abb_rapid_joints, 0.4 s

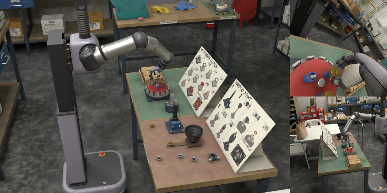R joints 112 0 28 74 7 -59 -121, 458 45 94, 0 -1 -100, -67 74 -1, 17, tips 12 24 104, 21 54 105, 6 53 105, -8 34 51. Torso joints 799. Base. Camera 97 -1825 1123, 13 85 -52, 99 -17 -2
MoveAbsJ [112.0,0.0,28.2,73.6,7.1,-59.2,-121.3], vmax, fine, tool0;
g_MoveTo 17.4;
Set_thumb [11.6,23.6,103.8];
Set_index [20.7,54.1,104.7];
Set_middle [5.7,53.1,104.7];
Set_ring [-8.0,33.8,51.4];
Set_torso [798.5];
Set_base [0.0,0.0,0.0];

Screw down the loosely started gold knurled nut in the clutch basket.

MoveAbsJ [121.5,10.5,29.0,103.4,27.8,-9.6,-96.6], vmax, fine, tool0;
g_MoveTo 2.0;
Set_thumb [15.5,46.5,95.9];
Set_index [18.6,42.9,101.7];
Set_middle [4.6,42.9,100.7];
Set_ring [-8.0,33.9,48.1];
Set_base [0.0,0.2,0.0];
